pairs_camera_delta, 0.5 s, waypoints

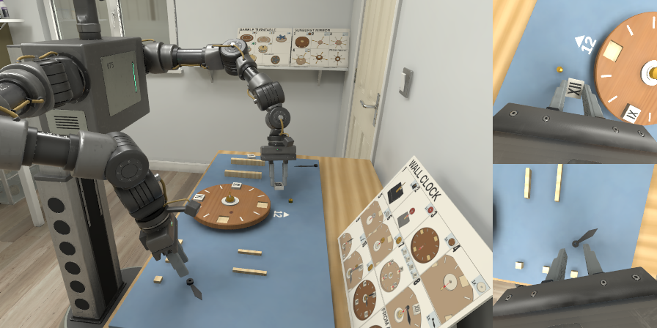R -141 222 733, 33 84 44, 19 40 -90, 32. L 106 60 1093, 2 100 7, -100 3 -7, 29. Camera 566, 0 -92 -40

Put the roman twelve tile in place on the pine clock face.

R: position x=+0 y=+0 z=+0 | L: position x=-51 y=+28 z=-81 rotation rx=-0.3 ry=+11.5 rz=+5.2 grip=-29
